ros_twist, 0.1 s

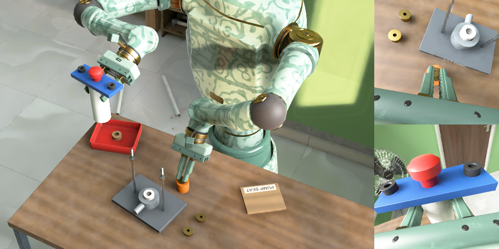R 585 -82 354, 95 6 -31, 6 -100 -1, 48. L 462 124 57, 55 10 -83, 19 -98 0, 11. Base. Camera 1299 878 1394, -53 -47 -70, -67 74 1

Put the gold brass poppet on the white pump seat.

right_twist: {linear: {x: 0.000, y: 0.000, z: 0.000}, angular: {x: 0.00, y: 0.00, z: 0.00}}
right_gripper: {position: 0.040}
left_twist: {linear: {x: -0.003, y: 0.000, z: 0.041}, angular: {x: 0.00, y: 0.00, z: 0.00}}
left_gripper: {position: 0.008}
cmd_vel: {linear: {x: 0.000, y: 0.000}, angular: {z: 0.00}}
